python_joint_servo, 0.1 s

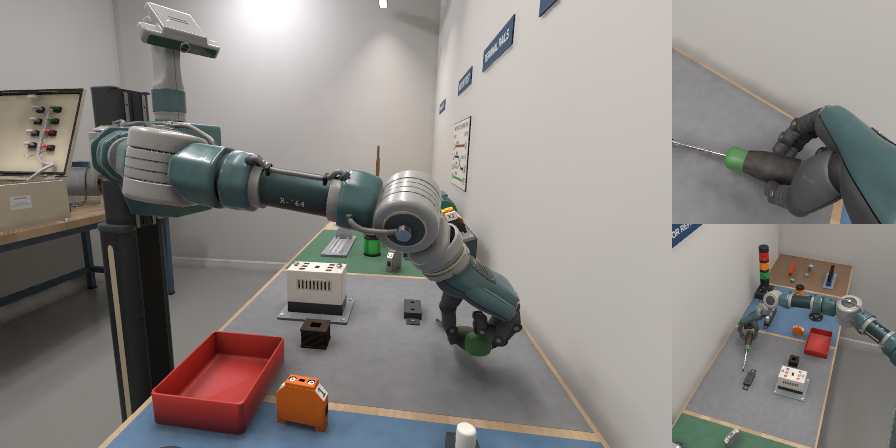R joints 88 37 -99 42 122 -49 -16, 746 -258 55, -8 27 -96, 97 26 0, 29, tips 15 24 124, 24 67 125, 7 68 126, -10 40 63, -21 40 56. Torso joints 596. Base. Camera 713 -770 302, -30 94 -19, 95 30 0
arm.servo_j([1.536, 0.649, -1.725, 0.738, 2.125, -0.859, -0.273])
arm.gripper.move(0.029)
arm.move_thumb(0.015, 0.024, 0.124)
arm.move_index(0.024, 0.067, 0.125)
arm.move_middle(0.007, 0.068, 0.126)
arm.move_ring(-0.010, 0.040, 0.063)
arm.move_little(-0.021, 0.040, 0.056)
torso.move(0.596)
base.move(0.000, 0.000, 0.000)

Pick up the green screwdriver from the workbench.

arm.servo_j([1.534, 0.640, -1.645, 0.678, 2.213, -0.962, -0.290])
arm.gripper.move(0.014)
arm.move_thumb(0.015, 0.028, 0.124)
arm.move_index(0.024, 0.066, 0.125)
arm.move_middle(0.007, 0.065, 0.125)
